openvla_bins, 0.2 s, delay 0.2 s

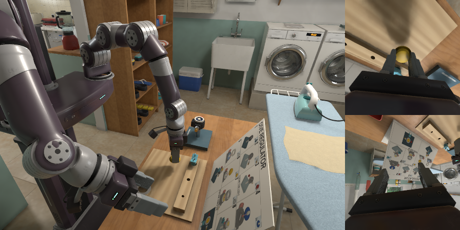R -43 175 448, 70 49 53, -40 -34 85, 76. L 10 170 841, 0 86 52, -10 -51 85, 33. Base. Camera 1453, 1 -86 -52

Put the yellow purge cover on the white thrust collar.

128 128 128 128 128 128 205 144 97 140 128 116 122 63 128 128 128
